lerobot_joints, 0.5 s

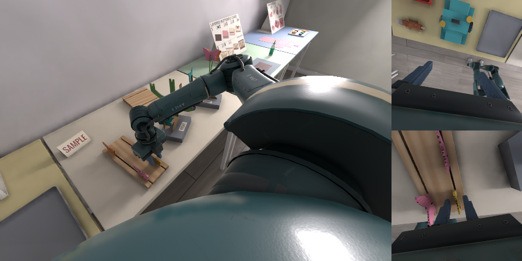R joints 75 51 -99 109 -107 73 56, 409 -217 47, 0 0 -100, 8 -100 0, 30. L joints -1 118 11 94 119 -97 8, 368 475 393, 0 0 -100, 0 -100 0, 110. Torso joints 431. Base. Head -51 47. Camera 80 -62 558, 43 -53 -73, -77 -63 0
{"right_j1.pos": 74.7, "right_j2.pos": 50.9, "right_j3.pos": -99.4, "right_j4.pos": 108.6, "right_j5.pos": -106.9, "right_j6.pos": 73.2, "right_j7.pos": 56.4, "right_grip.pos": 27, "left_j1.pos": -0.8, "left_j2.pos": 118.1, "left_j3.pos": 10.8, "left_j4.pos": 93.6, "left_j5.pos": 118.9, "left_j6.pos": -96.9, "left_j7.pos": 8.4, "left_grip.pos": 100, "t1.pos": 430.7, "forward.pos": 0.0, "left.pos": 0.0, "turn_left.pos": 0.0, "pan.pos": -50.6, "tilt.pos": 47.0}

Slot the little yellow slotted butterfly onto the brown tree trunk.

{"right_j1.pos": 74.7, "right_j2.pos": 50.9, "right_j3.pos": -99.4, "right_j4.pos": 108.6, "right_j5.pos": -106.8, "right_j6.pos": 73.3, "right_j7.pos": 56.4, "right_grip.pos": 0, "left_j1.pos": -0.8, "left_j2.pos": 118.1, "left_j3.pos": 10.8, "left_j4.pos": 93.6, "left_j5.pos": 118.9, "left_j6.pos": -96.9, "left_j7.pos": 8.4, "left_grip.pos": 100, "t1.pos": 430.7, "forward.pos": 0.0, "left.pos": -0.1, "turn_left.pos": 0.0, "pan.pos": -50.5, "tilt.pos": 47.0}
